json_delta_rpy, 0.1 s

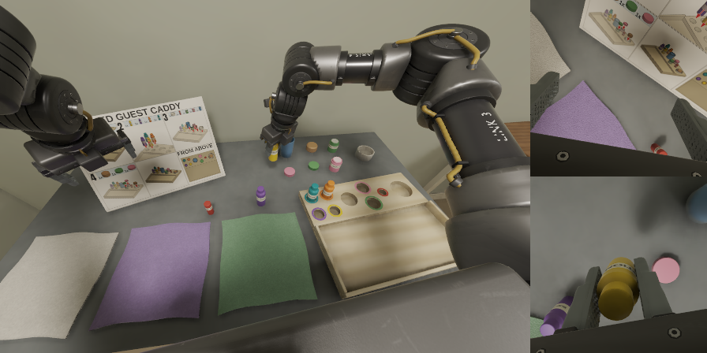R 601 -138 140, 24 13 -96, 52 -86 1, 31. L 482 285 264, 40 28 -87, 57 -82 0, 110. Base. Head -11 49. Camera 127 -16 555, 65 -13 -75, -20 -98 0

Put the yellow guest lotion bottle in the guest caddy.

{"right": {"position": {"x": -14.8, "y": -11.5, "z": 4.0}, "rotation": {"roll": 0.4, "pitch": 0.3, "yaw": 1.8}, "grip": 0.22}}
